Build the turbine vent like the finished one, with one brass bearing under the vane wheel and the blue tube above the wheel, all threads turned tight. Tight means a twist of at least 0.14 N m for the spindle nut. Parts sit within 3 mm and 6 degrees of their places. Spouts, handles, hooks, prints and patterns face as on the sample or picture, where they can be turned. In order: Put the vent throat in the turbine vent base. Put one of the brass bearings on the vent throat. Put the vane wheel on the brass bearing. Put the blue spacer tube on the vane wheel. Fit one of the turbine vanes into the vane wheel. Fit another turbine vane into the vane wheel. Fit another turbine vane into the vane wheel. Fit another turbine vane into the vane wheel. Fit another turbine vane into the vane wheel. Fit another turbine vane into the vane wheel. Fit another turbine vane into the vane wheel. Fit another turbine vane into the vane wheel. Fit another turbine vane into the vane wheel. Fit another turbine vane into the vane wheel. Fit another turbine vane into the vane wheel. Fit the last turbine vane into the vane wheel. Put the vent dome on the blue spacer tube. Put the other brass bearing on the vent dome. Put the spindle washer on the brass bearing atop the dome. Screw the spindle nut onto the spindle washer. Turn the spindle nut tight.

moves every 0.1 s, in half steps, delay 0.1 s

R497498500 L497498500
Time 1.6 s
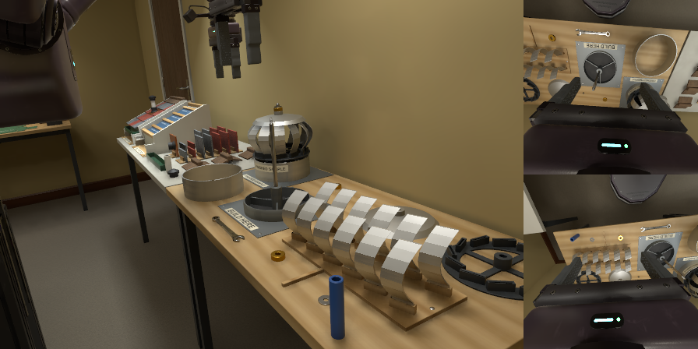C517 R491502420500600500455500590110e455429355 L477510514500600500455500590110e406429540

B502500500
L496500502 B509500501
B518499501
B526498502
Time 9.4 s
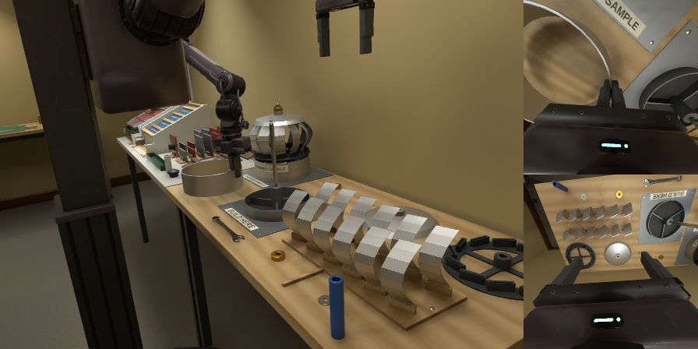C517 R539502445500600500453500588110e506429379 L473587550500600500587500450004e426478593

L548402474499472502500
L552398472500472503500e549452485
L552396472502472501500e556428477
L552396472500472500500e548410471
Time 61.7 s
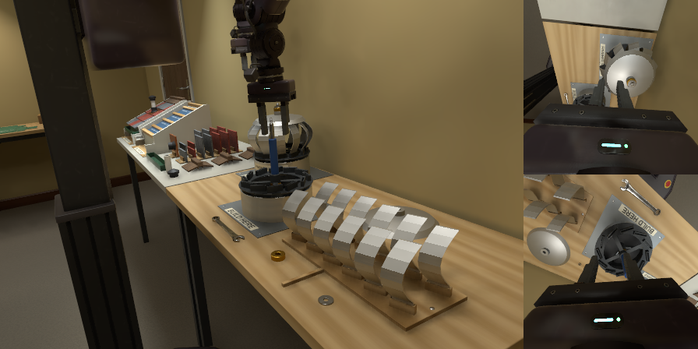C517 R505550487502600502414501550046e536442432 L488515599500600499589500547022e417426590

R508560395503546500500e515576390
R508558395503546500500e500578376
R508558395503546500500e483572368
R507552406503540500500e467564379
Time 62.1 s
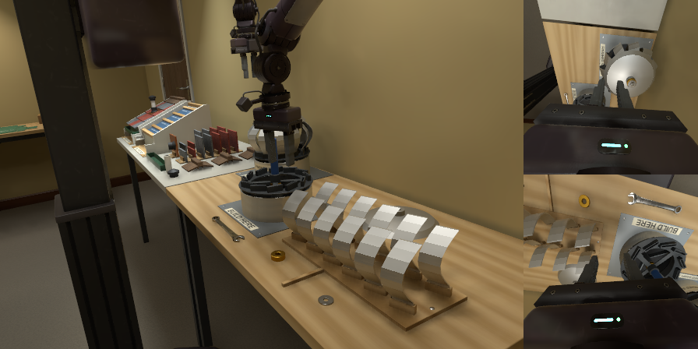C517 R507563465503600503437499578046e536458405 L488516599500600499588501547022e417426590

R506540424503534500500e464540399
R505528448503524500500e473516434
R503518470501514498500
R500508487
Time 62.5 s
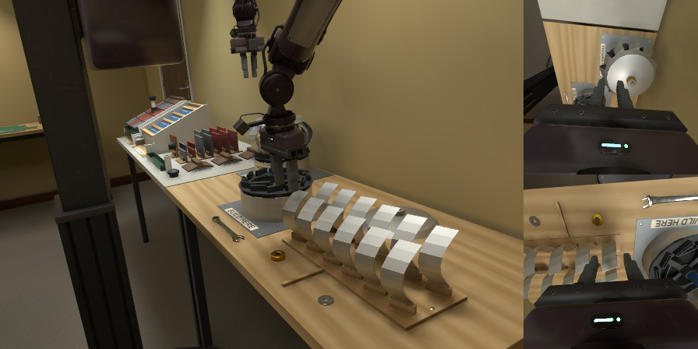C517 R508570452504600504453498588046e530464389 L488515599500600500589500547022e417426590

hold
hold
hold
hold
R498508499502500501500
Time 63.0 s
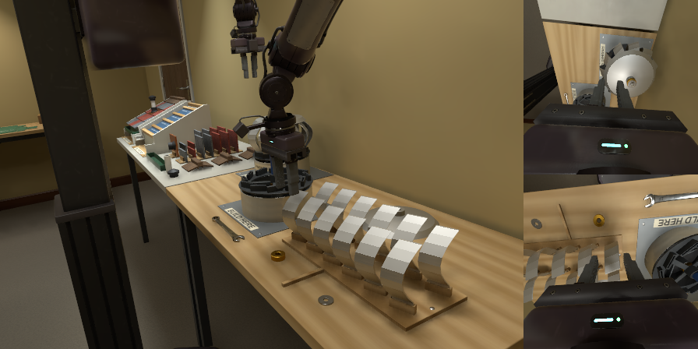C517 R508571452505600504453498588046e530464388 L488515599500600500589500547022e417426590

R499522502
R499540502e497530508
R499556502e495540509
R500562503
